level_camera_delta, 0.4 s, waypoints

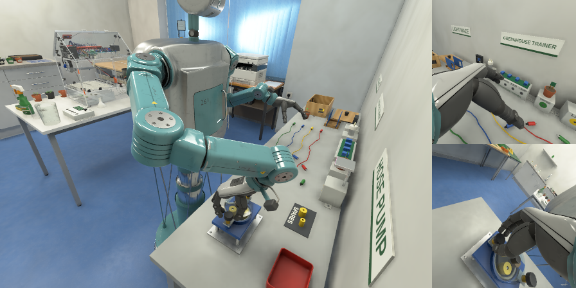R 55 464 411, 0 100 0, -93 0 36, 30, tips 16 24 124, 24 69 125, 6 70 125. L 403 373 933, 33 63 -70, -93 11 -34, 96, tips 15 12 123, 21 -106 124, 4 -106 125. Base. Camera 575, 2 49 87, 100 -4 0

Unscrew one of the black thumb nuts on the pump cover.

R500501499500559500502t500500500i500502500m500500500 L500500500 B500500500
